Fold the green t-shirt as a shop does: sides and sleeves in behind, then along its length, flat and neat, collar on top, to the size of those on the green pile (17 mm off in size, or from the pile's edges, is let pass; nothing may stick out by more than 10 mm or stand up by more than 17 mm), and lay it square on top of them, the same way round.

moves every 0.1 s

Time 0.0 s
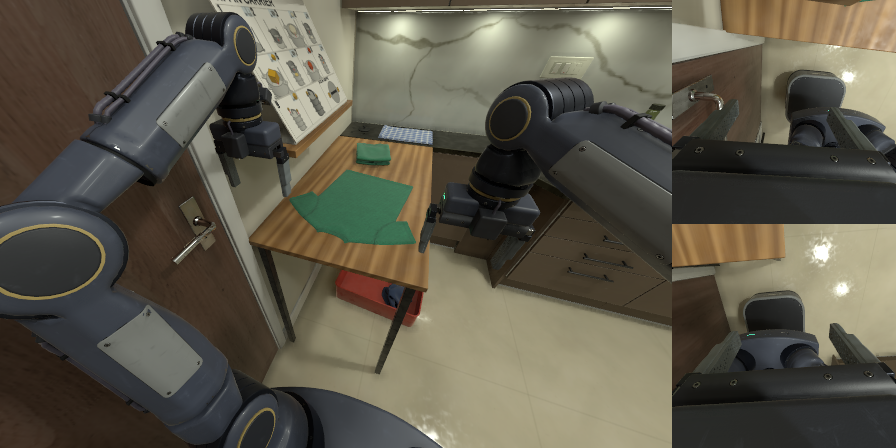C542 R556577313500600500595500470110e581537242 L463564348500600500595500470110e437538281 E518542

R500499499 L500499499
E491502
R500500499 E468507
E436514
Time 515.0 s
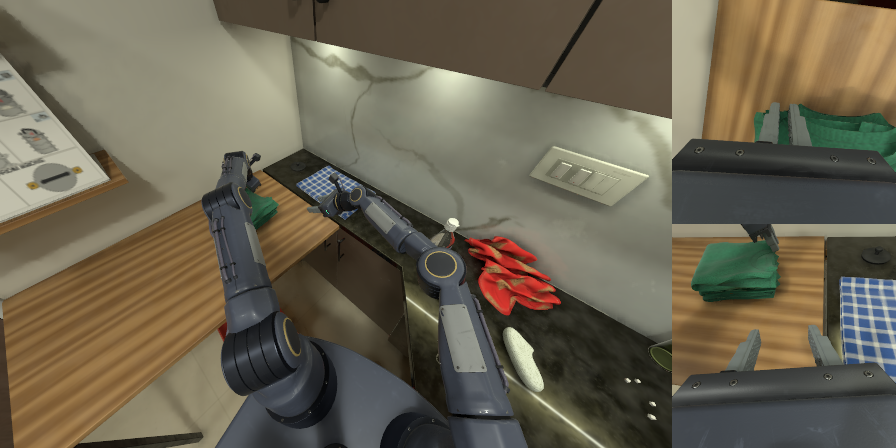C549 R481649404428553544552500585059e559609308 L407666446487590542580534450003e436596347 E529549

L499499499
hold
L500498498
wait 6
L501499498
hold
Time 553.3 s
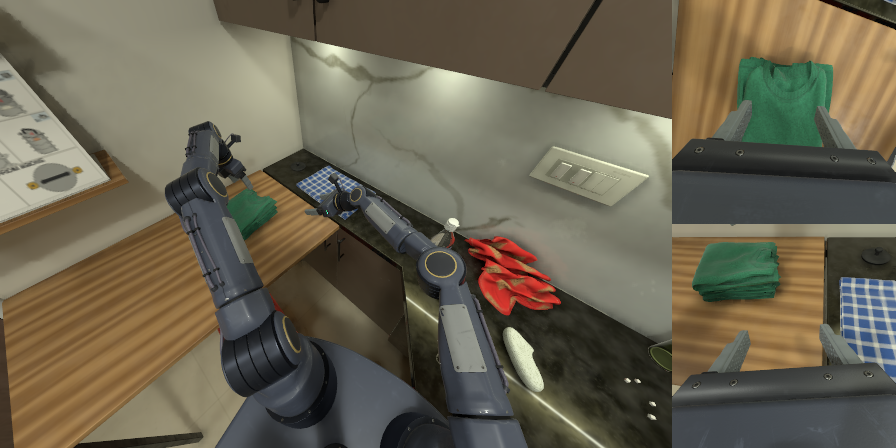C549 R481649404428553544552500585087e559609308 L410640423512597520585500448079e429578337 E529549

R500499498500500500505 L488480481498500501507
R500499498 L488480481498500501500
R501499498500500500505 L489481481497500501507
L489481481498500501500
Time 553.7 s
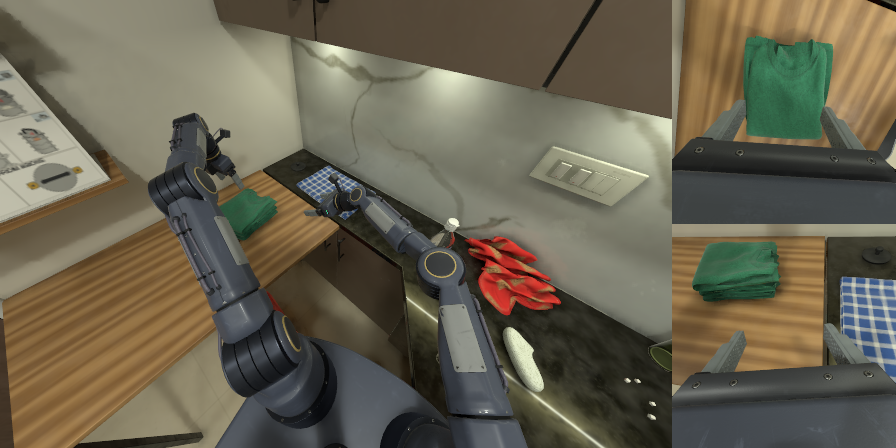C549 R481649404428553544552500585097e559609308 L404632415510598517585500448093e428572332 E529549

R501499498500500500505 L489481482498500501506
L490482482498500501500
R500499498500500500504 L490484483498500501505
L491485485498500501500
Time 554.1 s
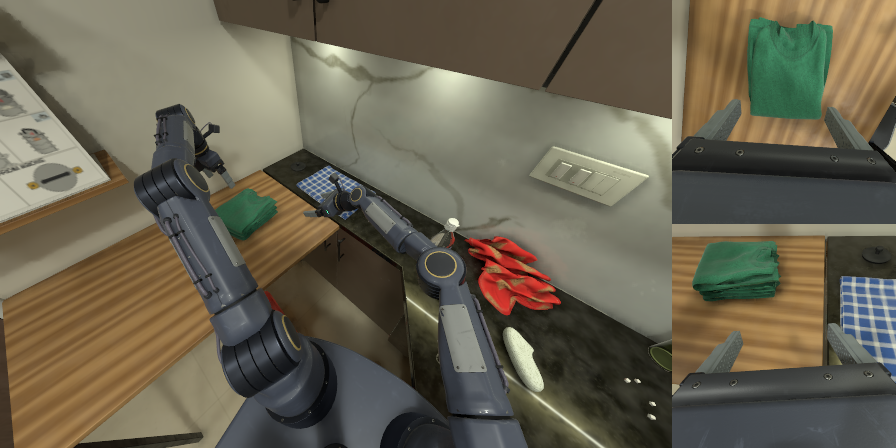C549 R481649404428553544552500585106e559609308 L399625408509599514585500448104e427567328 E529549

R500499498500500500503 L492485486498500501504
L493487487
L494489489499500501500
L497494493
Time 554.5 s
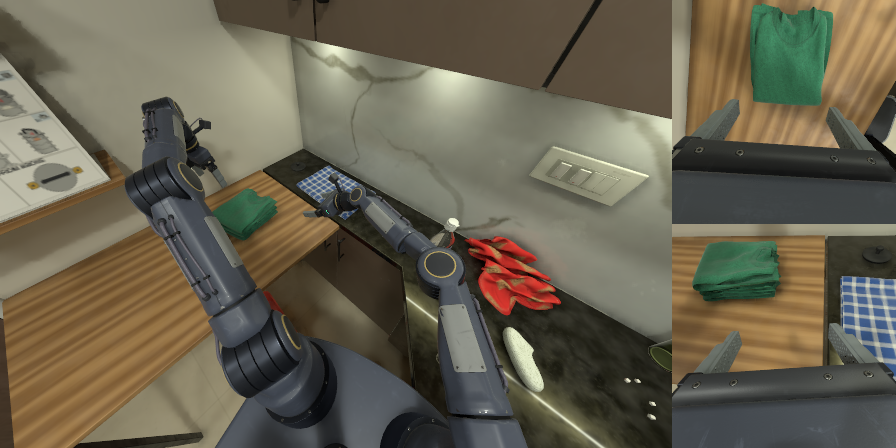C549 R481649404428553544552500585109e559609308 L396620403508599512585500448108e427565326 E529549

hold
hold
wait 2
R501498498
L500498499
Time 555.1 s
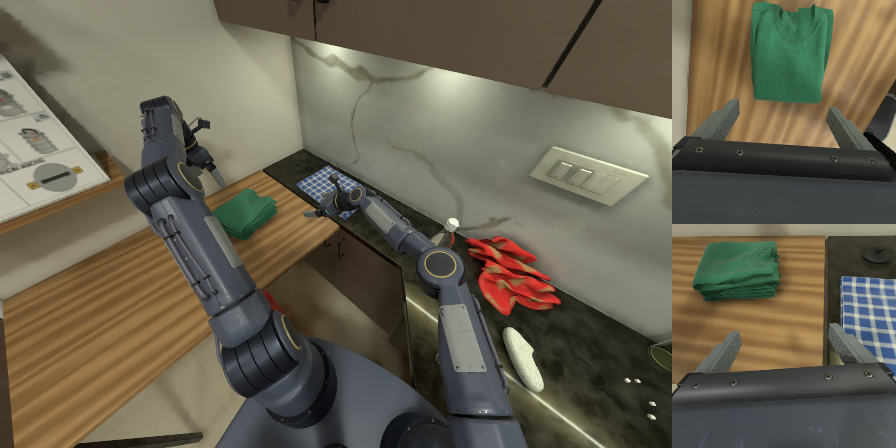C549 R481649404428553544552500585109e559609308 L396619403508599512585500448108e427565326 E529549

hold
hold
hold
hold
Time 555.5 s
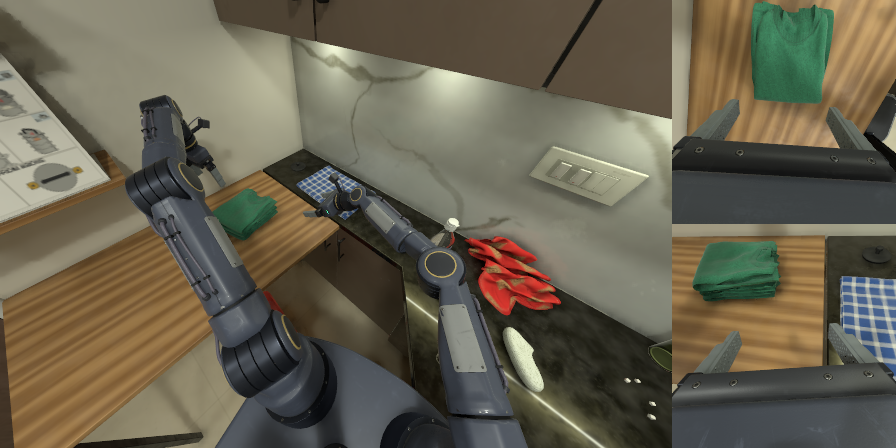C549 R481649404428553544552500585109e559609308 L396619403508599512585500448108e427566326 E529549

hold
hold
hold
hold
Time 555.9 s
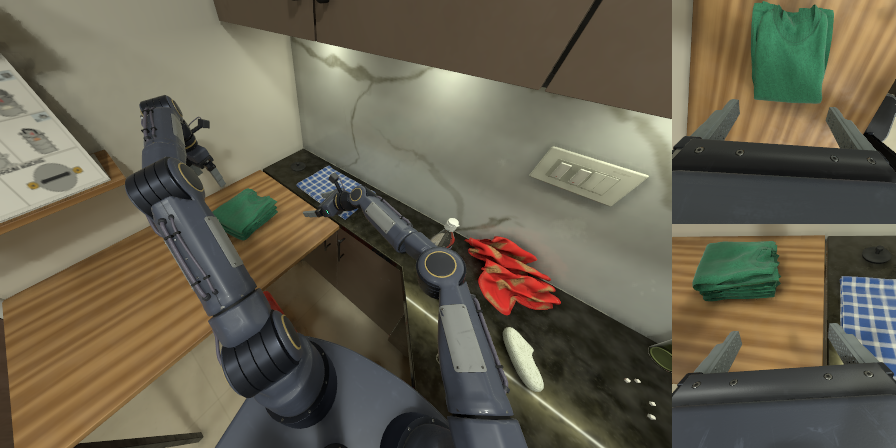C549 R481649404428553544552500585109e559609308 L396619403508599512585500448108e427565326 E529549

done
